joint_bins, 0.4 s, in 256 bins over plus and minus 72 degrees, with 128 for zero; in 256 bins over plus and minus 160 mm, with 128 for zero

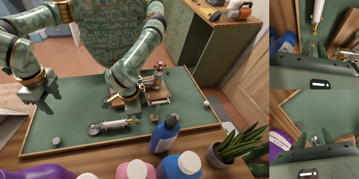R joints 106 37 -83 78 -132 126 102, 579 -239 1037, 0 1 -100, -97 24 0, 54. L joints 110 -11 -119 32 -107 113 -91, 626 56 979, 1 26 -97, -100 5 1, 25. Torso joints 279. Base. Camera 892 -19 1440, -63 13 -76, 17 98 3

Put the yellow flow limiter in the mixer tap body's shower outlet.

128 128 128 128 128 128 128 126 127 128 128 127 128 127 128 57 128 128 128 128
